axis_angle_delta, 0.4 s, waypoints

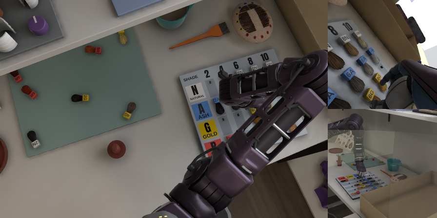R 96 -466 64, -18 10 -98, -54 -84 2, 19, tips 12 17 104, 13 61 105, 5 38 60, -8 34 52, -18 33 48. Base. Camera 128 -84 1130, 15 -17 -97, -75 -66 0

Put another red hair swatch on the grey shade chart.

position: 7.2 0.9 2.9; rotation: 0.58 -0.81 0.05 14.1; gripper: 2.0; index: 0.0 0.0 0.0; middle: 0.0 0.0 0.2; ring: 0.0 0.0 0.3; little: 0.0 0.0 0.2
base: 0.0 0.0 0.0
